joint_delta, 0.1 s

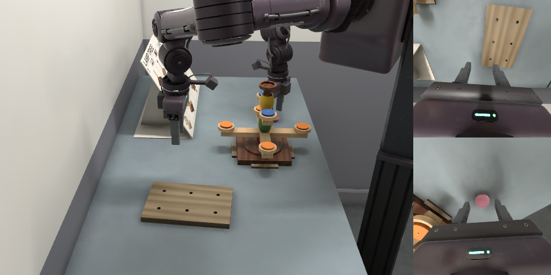R joints 83 35 -127 113 -54 -20 -12, 329 -148 38, 0 0 -100, -9 -100 0, 58. L joints 110 73 -127 115 -71 -2 -25, 392 344 172, 0 0 -100, -42 91 0, 51. Torso joints 824. Base. Camera -190 1173 764, 44 -74 -51, -86 -52 1

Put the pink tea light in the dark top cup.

R480491496477516493487500 B500500500
